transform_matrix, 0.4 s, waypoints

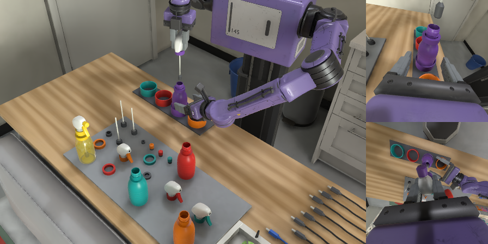R 359 -158 305, -1 -1 -100, -25 97 -1, 28. L 376 -116 84, -33 -87 -37, -93 36 0, 76. Base. Camera 1284 444 945, -63 -40 -67, -54 84 0
right matrix: -0.968 -0.251 -0.007 0.359 -0.251 0.968 -0.012 -0.158 0.009 -0.010 -1.000 0.305; gripper: 0.028
left matrix: -0.137 -0.934 -0.329 0.376 -0.349 0.357 -0.867 -0.116 0.927 -0.004 -0.375 0.084; gripper: 0.076
base: 0.000 0.000 0.000

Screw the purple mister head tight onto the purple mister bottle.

right matrix: -0.966 -0.260 -0.002 0.359 -0.260 0.966 -0.019 -0.158 0.007 -0.017 -1.000 0.275; gripper: 0.000
left matrix: -0.137 -0.934 -0.329 0.362 -0.349 0.356 -0.867 -0.152 0.927 -0.004 -0.375 0.078
